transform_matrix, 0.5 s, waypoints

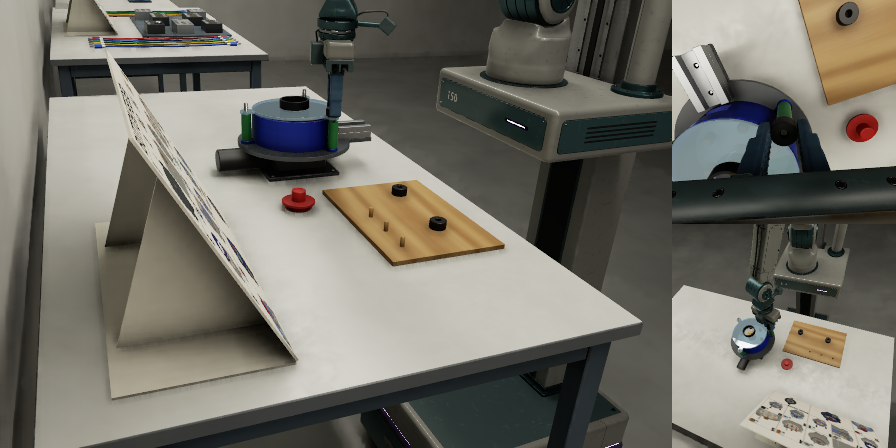R 436 -47 139, 0 0 -100, 29 96 0, 25. Base. Camera 897 982 431, -38 -82 -42, -92 40 4
matrix: -0.958 0.288 -0.004 0.436 0.288 0.958 0.003 -0.047 0.005 0.002 -1.000 0.139; gripper: 0.025
base: 0.000 0.000 0.000

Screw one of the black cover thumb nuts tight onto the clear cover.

matrix: -0.185 0.983 -0.006 0.437 0.983 0.185 -0.006 -0.047 -0.005 -0.007 -1.000 0.137; gripper: 0.000
